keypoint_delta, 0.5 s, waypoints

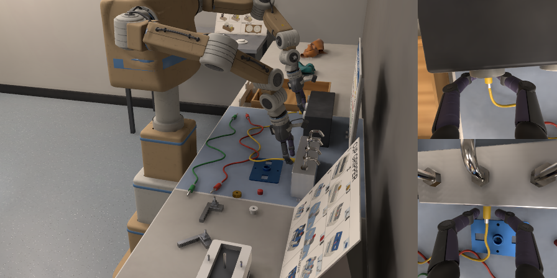R 265 733 1274, 31 95 7, -30 17 -94, 28, tips 0 -22 146, 0 22 147. L 388 733 1674, 31 95 -12, -32 -1 -95, 25, tips 0 21 146, 0 -20 147. Base. Camera 1647, -1 46 89, 100 2 0

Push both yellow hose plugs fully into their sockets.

R481510509498501495501499504t500500500i500498500 L478508506499501495502501504t500500500i500501500 B500500500
